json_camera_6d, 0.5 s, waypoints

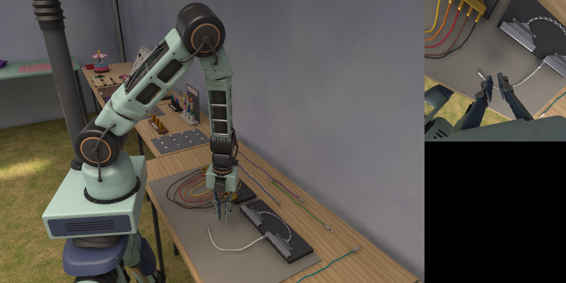R 35 249 1022, 1 88 47, 97 10 -22, 16. Base. Camera 791, -1 -88 -47
{"arm": {"position": [0.035, 0.249, 1.022], "rotation": [0.238, -0.455, 0.858, 0.971, 0.099, -0.217], "gripper": 0.016}, "base": [0.000, 0.000, 0.000]}

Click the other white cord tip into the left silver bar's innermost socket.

{"arm": {"position": [-0.020, 0.251, 1.044], "rotation": [-0.107, -0.461, 0.881, 0.994, -0.062, 0.088], "gripper": 0.016}, "base": [0.000, 0.000, 0.000]}
